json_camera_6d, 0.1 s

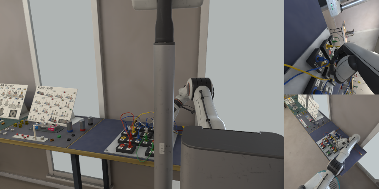R 105 226 1318, -57 71 42, -36 25 -90, 0, tips 23 56 154, 26 79 157, 9 62 106, -14 57 94, -31 56 84. Base. Camera 1477, -2 -97 -26
{"arm": {"position": [0.105, 0.226, 1.318], "rotation": [0.742, 0.660, -0.114, -0.358, 0.247, -0.900], "gripper": 0.000, "thumb": [0.023, 0.056, 0.154], "index": [0.026, 0.079, 0.157], "middle": [0.009, 0.062, 0.106], "ring": [-0.014, 0.057, 0.094], "little": [-0.031, 0.056, 0.084]}, "base": [0.000, 0.000, 0.000]}

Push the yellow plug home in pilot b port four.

{"arm": {"position": [0.105, 0.235, 1.320], "rotation": [0.743, 0.660, -0.115, -0.358, 0.246, -0.901], "gripper": 0.000, "thumb": [0.024, 0.059, 0.155], "index": [0.026, 0.078, 0.156], "middle": [0.009, 0.061, 0.106], "ring": [-0.014, 0.057, 0.094], "little": [-0.030, 0.056, 0.084]}, "base": [0.000, 0.000, 0.000]}
